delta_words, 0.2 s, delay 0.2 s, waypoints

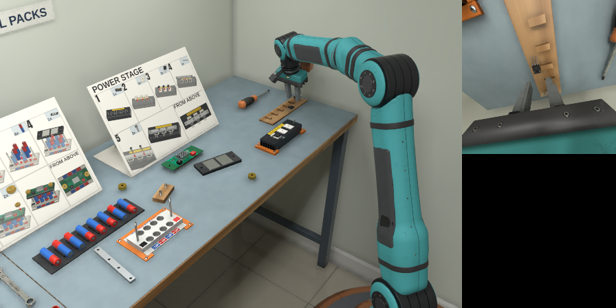R 235 796 1612, 16 97 19, -77 0 64, 28. Camera 850, 0 55 84, 100 1 0

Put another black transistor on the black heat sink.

R right 1 down 12 tipaway 0
